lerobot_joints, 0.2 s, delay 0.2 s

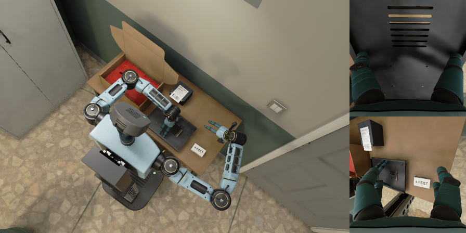R joints 94 94 -82 114 -65 79 -64, 416 -332 200, 21 45 -87, -2 -88 -47, 112, tips 19 -66 131, 19 66 131, -19 66 131, -19 -66 131. L joints 87 4 -102 98 -95 79 -91, 355 -72 27, 1 0 -100, -100 8 -1, 112, tips 19 87 120, 19 -83 123, -19 -83 123, -19 87 120. Torso joints 689. Base. Camera -156 -278 1486, 37 14 -92, 56 -82 10
{"right_j1.pos": 93.7, "right_j2.pos": 93.6, "right_j3.pos": -81.7, "right_j4.pos": 114.5, "right_j5.pos": -64.6, "right_j6.pos": 79.3, "right_j7.pos": -64.3, "right_grip.pos": 100, "right_thumb_x.pos": 18.6, "right_thumb_y.pos": -65.9, "right_thumb_z.pos": 131.1, "right_index_x.pos": 18.6, "right_index_y.pos": 66.2, "right_index_z.pos": 131.2, "right_middle_x.pos": -18.6, "right_middle_y.pos": 65.7, "right_middle_z.pos": 130.6, "right_ring_x.pos": -18.6, "right_ring_y.pos": -65.8, "right_ring_z.pos": 131.2, "left_j1.pos": 87.5, "left_j2.pos": 4.3, "left_j3.pos": -101.7, "left_j4.pos": 97.7, "left_j5.pos": -94.7, "left_j6.pos": 78.6, "left_j7.pos": -90.6, "left_grip.pos": 100, "left_thumb_x.pos": 18.5, "left_thumb_y.pos": 87.2, "left_thumb_z.pos": 119.7, "left_index_x.pos": 18.6, "left_index_y.pos": -82.9, "left_index_z.pos": 122.7, "left_middle_x.pos": -18.6, "left_middle_y.pos": -82.9, "left_middle_z.pos": 122.7, "left_ring_x.pos": -18.6, "left_ring_y.pos": 87.1, "left_ring_z.pos": 119.7, "t1.pos": 689.3, "forward.pos": 0.0, "left.pos": 0.0, "turn_left.pos": 0.0}

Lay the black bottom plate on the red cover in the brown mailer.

{"right_j1.pos": 93.8, "right_j2.pos": 93.8, "right_j3.pos": -81.6, "right_j4.pos": 114.7, "right_j5.pos": -64.6, "right_j6.pos": 79.3, "right_j7.pos": -64.2, "right_grip.pos": 100, "right_thumb_x.pos": 18.6, "right_thumb_y.pos": -65.8, "right_thumb_z.pos": 131.2, "right_index_x.pos": 18.6, "right_index_y.pos": 66.3, "right_index_z.pos": 131.2, "right_middle_x.pos": -18.6, "right_middle_y.pos": 65.8, "right_middle_z.pos": 130.6, "right_ring_x.pos": -18.6, "right_ring_y.pos": -65.7, "right_ring_z.pos": 131.2, "left_j1.pos": 90.0, "left_j2.pos": 5.0, "left_j3.pos": -98.8, "left_j4.pos": 99.1, "left_j5.pos": -91.7, "left_j6.pos": 81.3, "left_j7.pos": -90.5, "left_grip.pos": 100, "left_thumb_x.pos": 18.5, "left_thumb_y.pos": 109.1, "left_thumb_z.pos": 93.7, "left_index_x.pos": 18.6, "left_index_y.pos": -113.9, "left_index_z.pos": 84.6, "left_middle_x.pos": -18.6, "left_middle_y.pos": -112.9, "left_middle_z.pos": 85.6, "left_ring_x.pos": -18.6, "left_ring_y.pos": 110.0, "left_ring_z.pos": 91.6, "t1.pos": 689.3, "forward.pos": 0.0, "left.pos": 0.0, "turn_left.pos": 0.0}
